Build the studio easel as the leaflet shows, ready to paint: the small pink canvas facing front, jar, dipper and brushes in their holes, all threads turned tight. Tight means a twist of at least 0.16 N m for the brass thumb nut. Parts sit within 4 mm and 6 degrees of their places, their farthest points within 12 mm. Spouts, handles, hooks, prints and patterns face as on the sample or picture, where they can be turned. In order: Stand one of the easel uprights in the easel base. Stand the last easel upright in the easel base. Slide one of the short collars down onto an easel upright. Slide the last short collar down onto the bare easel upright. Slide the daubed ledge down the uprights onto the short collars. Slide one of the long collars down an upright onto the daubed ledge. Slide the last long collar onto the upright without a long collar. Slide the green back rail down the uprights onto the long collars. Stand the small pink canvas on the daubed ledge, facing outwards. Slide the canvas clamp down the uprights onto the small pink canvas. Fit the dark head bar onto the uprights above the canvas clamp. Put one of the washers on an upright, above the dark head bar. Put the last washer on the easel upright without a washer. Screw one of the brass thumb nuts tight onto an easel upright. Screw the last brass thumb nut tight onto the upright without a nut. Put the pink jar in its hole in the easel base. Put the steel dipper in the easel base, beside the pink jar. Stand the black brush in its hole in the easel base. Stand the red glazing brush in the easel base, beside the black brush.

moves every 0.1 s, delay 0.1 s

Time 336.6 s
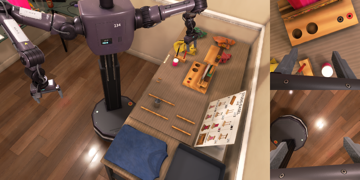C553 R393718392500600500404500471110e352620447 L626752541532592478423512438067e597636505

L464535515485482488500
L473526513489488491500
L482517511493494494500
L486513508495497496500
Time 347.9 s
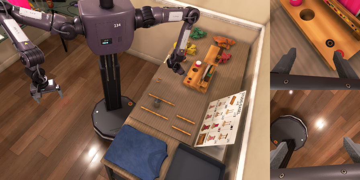C553 R393718392500600500404500471110e352620447 L613784506565572524532503405072e596662518

L455497455500513500500
L455497456500514501500
L454497455500515501500
L454497455499516500500
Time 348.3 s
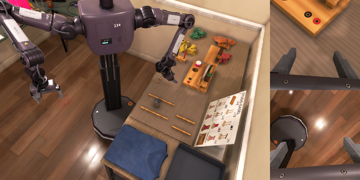C553 R393718392500600500404500471110e352620447 L592783487568572511512504401072e593675520

L454498455499517500500
L456498454499518500500
L468499468499513500500
L487499488499506500500
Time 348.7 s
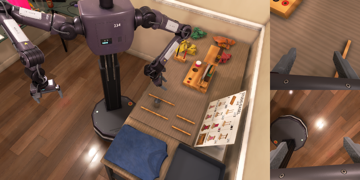C553 R392718392500600500404500471110e352620447 L570782468568573493486503401072e590689510

hold
hold
hold
hold
